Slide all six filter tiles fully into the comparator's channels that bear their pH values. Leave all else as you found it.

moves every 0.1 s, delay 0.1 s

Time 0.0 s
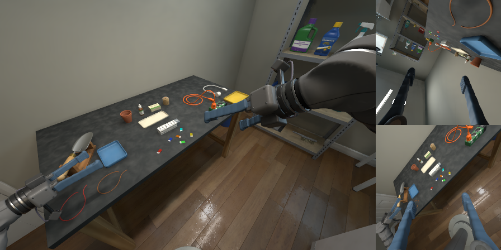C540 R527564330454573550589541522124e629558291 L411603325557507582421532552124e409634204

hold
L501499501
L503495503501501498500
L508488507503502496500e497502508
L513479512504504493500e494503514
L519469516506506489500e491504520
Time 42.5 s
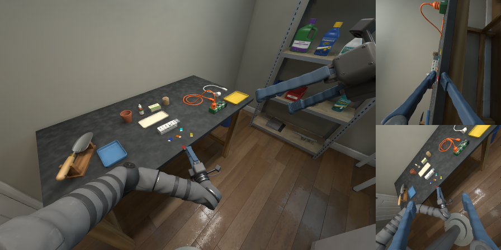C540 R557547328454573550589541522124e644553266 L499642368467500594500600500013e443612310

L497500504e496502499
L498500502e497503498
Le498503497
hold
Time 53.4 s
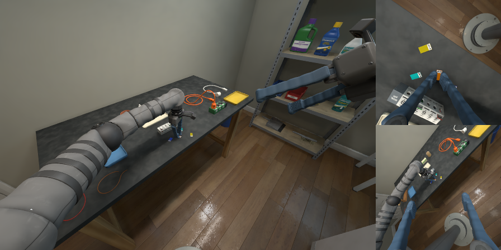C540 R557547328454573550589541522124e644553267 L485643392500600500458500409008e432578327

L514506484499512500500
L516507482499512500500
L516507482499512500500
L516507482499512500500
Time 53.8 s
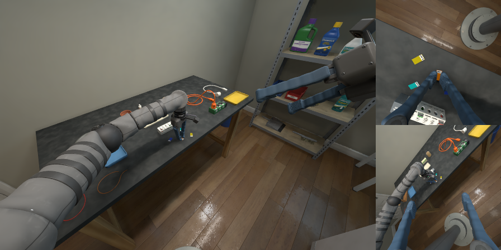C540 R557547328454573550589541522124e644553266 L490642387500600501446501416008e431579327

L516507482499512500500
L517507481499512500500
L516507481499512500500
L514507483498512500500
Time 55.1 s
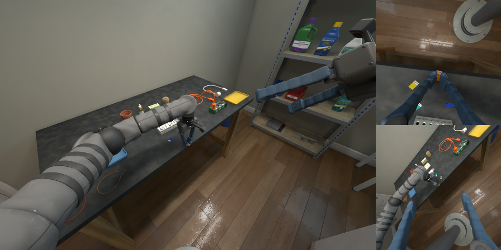C540 R557547328454573550589541522124e644553266 L499642377500600500425500434008e433582326

L503503497
L502503498500498500500
hold
L500499499
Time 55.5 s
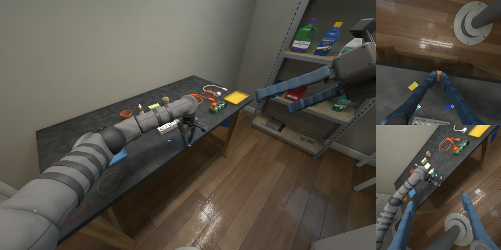C540 R557547328454573550589541522124e644553266 L500642376500600500428500431008e433581326

L500494499500499500505
L500491499503498500500
L502488499507496499500
L503489498511494498500
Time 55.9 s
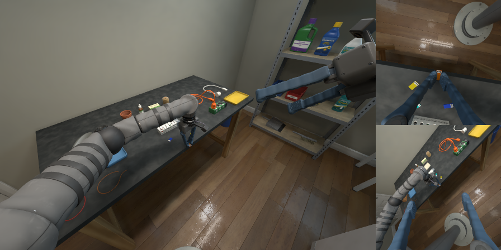C540 R557547328454573550589541522124e644553266 L500641375500600501429501430008e432581326

L505490498513492497500e481498499
L505492497515490497500
L506492497517490497500
L507493495518489496500
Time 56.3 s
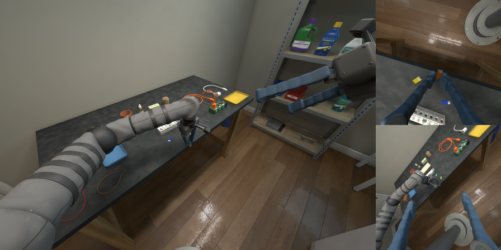C540 R557547328454573550589541522124e644553266 L502637375502599517436514425013e426580326

L507494495519489496500
L508495495519489496500
L508496495519489496500
L508498494519489496500
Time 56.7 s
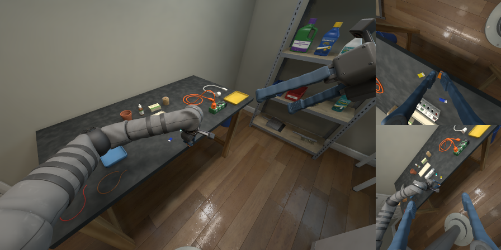C540 R557547328454573550589541522124e644553266 L504635373503592540448535422013e422582325

L507499494519489496500
L507500494519489496500
L507500495519489496500
L507501495519489496500
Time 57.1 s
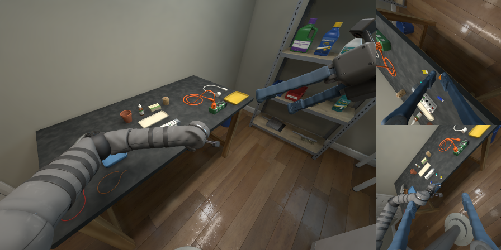C540 R557547328454573550589541522124e644553266 L507634371500580561461556427013e424586323

L506502496520489496500
L505504497520490496500
L503505497520490496500
L502506498520490496500
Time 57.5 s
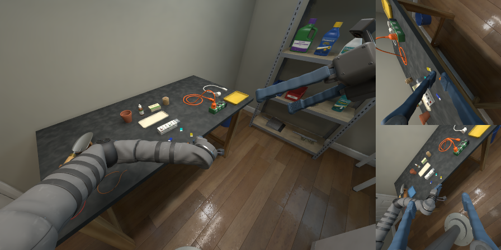C540 R557547328454573550589541522124e644553266 L509635370495563578474574438013e429593321

L501506499520490496500
L501507500520490496500
L499507501520490495500
L498507502520490496500
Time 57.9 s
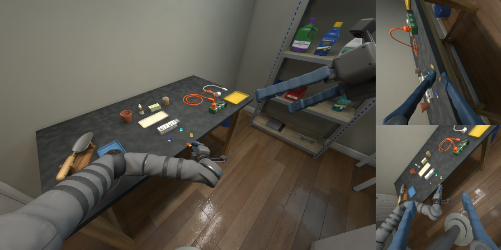C540 R557547328454573550589541522124e644553266 L510637369487543589485588456013e435603316

L497507503520490496500
L496507503520491496500
L496507503519491496500
L496506503517492497500
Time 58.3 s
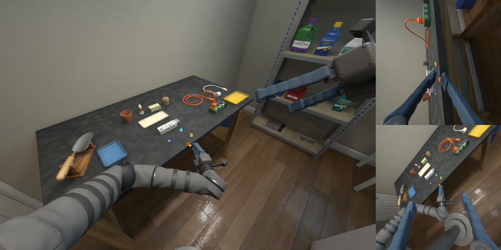C540 R557547328454573550589541522124e644553266 L509640370477521595494597477013e442612310

L497505502515494497500
L497504502511495498500e512507493
L497504502508497499500
hold
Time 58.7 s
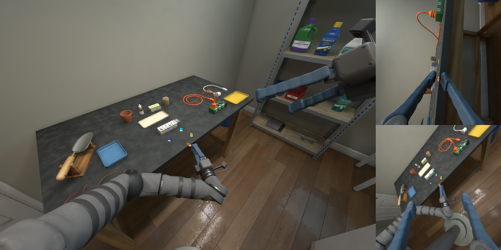C540 R557547328454573550589541522124e644553266 L507642371469504595499600496013e448617305

hold
hold
hold
hold
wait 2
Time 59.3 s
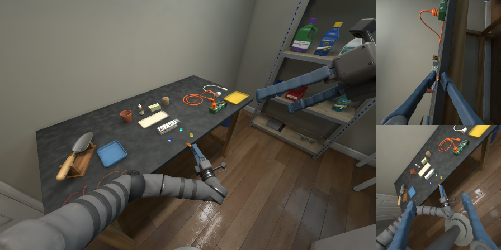C540 R557547328454573550589541522124e644553266 L507642372467500595500600500013e449617305

L497500503
L495500507
L493500509
L493500508
L495500505
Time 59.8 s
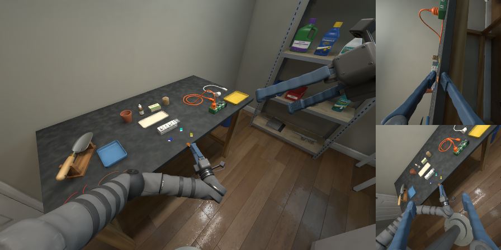C540 R557547328454573550589541522124e644553266 L505642373467500595500600500013e448616306

L496501504500500499500
hold
hold
L499500500500499500487
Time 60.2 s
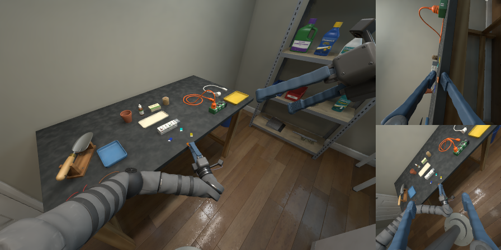C540 R557547328454573550589541522124e644553266 L504642375467500595500600500013e446615307

hold
hold
hold
hold
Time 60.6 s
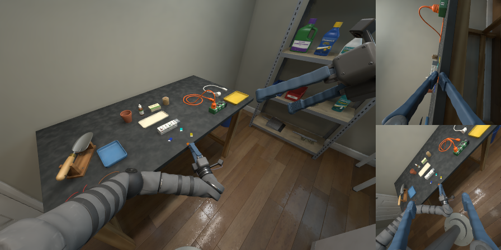C540 R557547328454573550589541522124e644553266 L504642375467500594500600500001e447616306

hold
L501499500
L501496500
L500493500
L498491501495501496500
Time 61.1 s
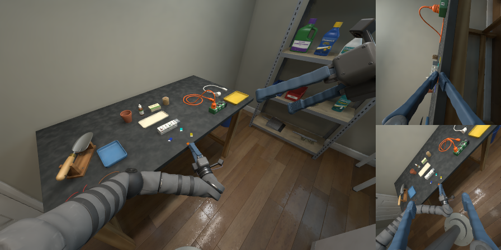C540 R557547328454573550589541522124e644553266 L504642375467500594500600500000e447616306

L495490504490501491500
L491488506486501487500e477487512
L488487508485501486500
L485486510484501485500
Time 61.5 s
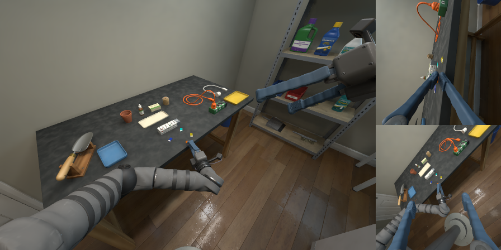C540 R557547328454573550589541522124e644553266 L502638376469516594511599487000e441613309

L483486512484501485500
L481485514483501485500
L479485515483501485500
L477485515483501485500
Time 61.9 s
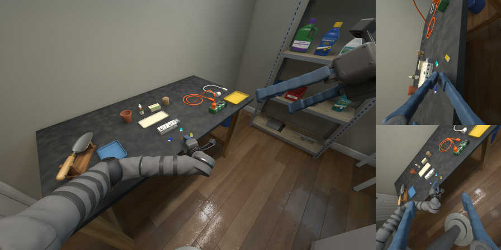C540 R557547328454573550589541522124e644553266 L495633381475540588529590467000e430607313

L476485516483500485500e465476508
L475485517483500485500e465474507
L475486517483500485500
L475488517483501485500
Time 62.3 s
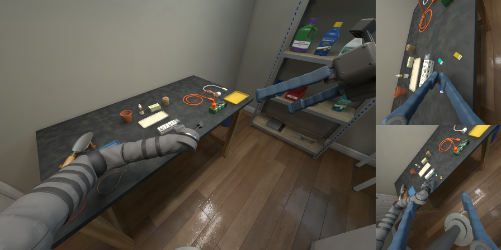C540 R557547328454573550589541522124e644553266 L487627387485561578544574450000e417599316

L475488517483501485500
L475490517483500485500
L476490517483500485500
L477493516482500485500
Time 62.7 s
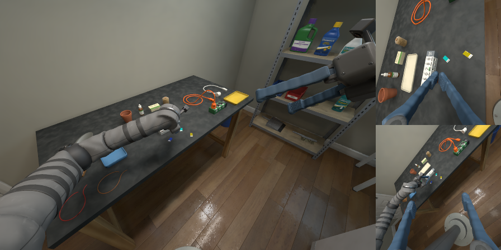C540 R557547328454573550589541522124e644553266 L478624393498578563556553436000e406591316

L478495515483500485500
L480497513483500485500
L482500512483500485500
L485503511483500486500
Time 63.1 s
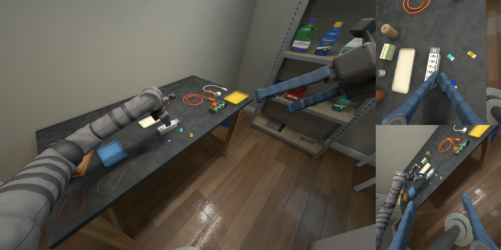C540 R557547328454573550589541522124e644553266 L470622398514589544563526427000e401586316

L488506509484500487500
L492507507488500489500
L494507505493500493500
L496506503497500496500
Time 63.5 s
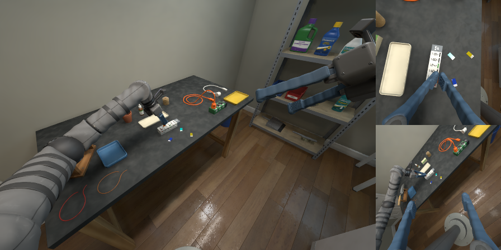C540 R557547328454573550589541522124e644553266 L466624402528592527565502424000e401584317

L498505501
L499504500
L499504500
hold
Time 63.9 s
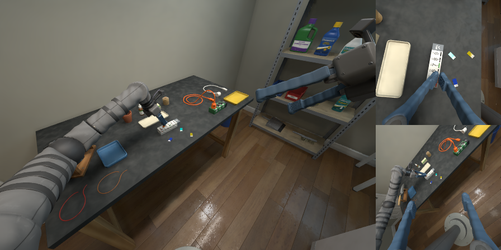C540 R557547328454573550589541522124e644553266 L465626402530592526565500424000e402585316

L500502500
hold
hold
hold
hold
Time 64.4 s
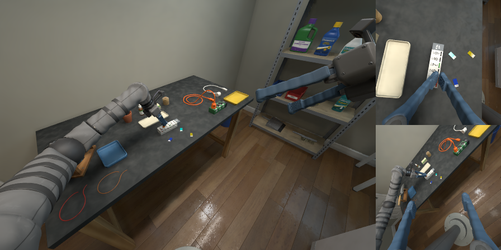C540 R557547328454573550589541522124e644553266 L465626402530592526565500424000e402585316

hold
L500503501499500500500
L501505501498500499500
L501505501
L501504500
L501504500
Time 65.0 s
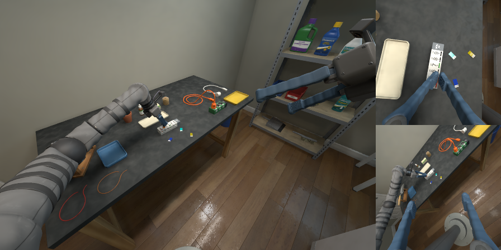C540 R557547328454573550589541522124e644553266 L465628402531592524565498424000e402586317

hold
L501503501
hold
L500503501
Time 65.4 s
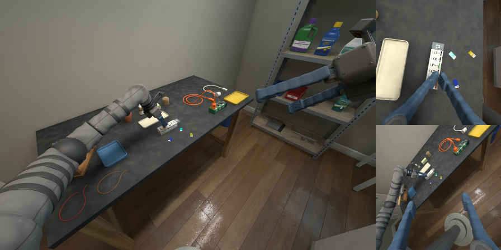C540 R557547328454573550589541522124e644553266 L465629402531592524565498424000e403586317

L500503500
hold
hold
hold
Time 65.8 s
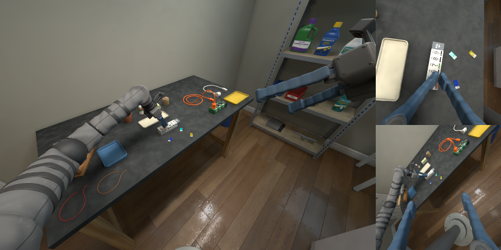C540 R557547328454573550589541522124e644553266 L466630402531592524565498424000e403587316

L499503500
L499506500
L500507500
L500507500
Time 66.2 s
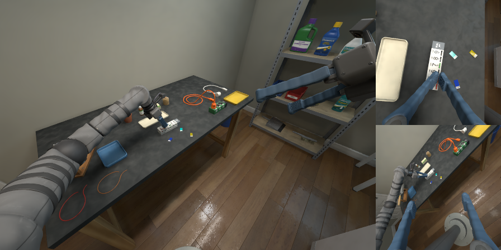C540 R557547328454573550589541522124e644553266 L465631402531592524565498424000e403587316

L500506500
L500505500
hold
L500501500500500500510
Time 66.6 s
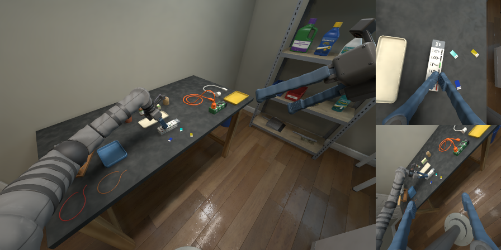C540 R557547328454573550589541522124e644553266 L465633402531592524565498424000e403588316

L500500500500500500503
L500499500
L500494500
L501489500499499500500
L504486499497494502500
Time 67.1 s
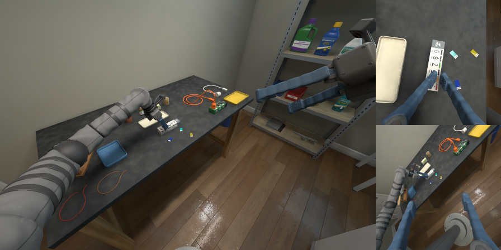C540 R557547328454573550589541522124e644553266 L465632402531592524565498424008e403588316

L509486498495488504500
L515488496493483505500
L520490495492480505500
L526495494491480505500
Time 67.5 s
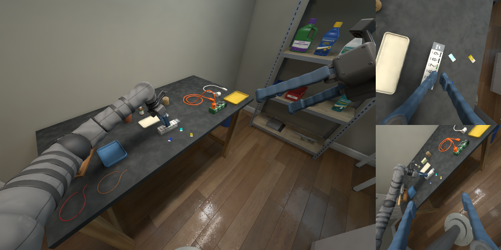C540 R557547328454573550589541522124e644553266 L469627401524595522576496435008e406584319

L531501494491480505500
L536506494492480505500
L539509494492479504500
L540513494492479504500
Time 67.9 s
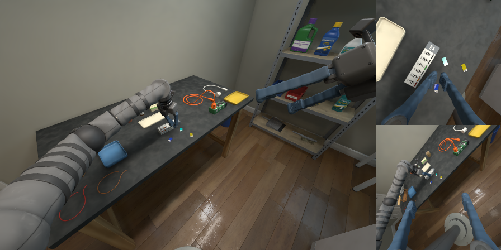C540 R557547328454573550589541522124e644553266 L481628399513598517590495457008e418579324

L540515495492479504500
L539517495492479504500
L536516495493480504500
L532516496493480503500
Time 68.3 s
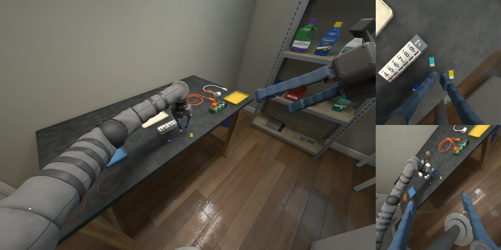C540 R557547328454573550589541522124e644553266 L495633397505600508599497483008e436576328

L526515497493480503500
L519511498495484502500
L512508498497490502500
L505504499499495501500
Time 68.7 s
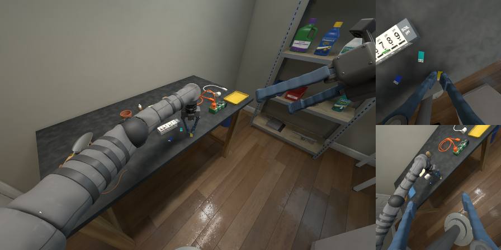C540 R557547328454573550589541522124e644553266 L504638396500600501600499506008e455573327

hold
hold
L500500500
hold
hold
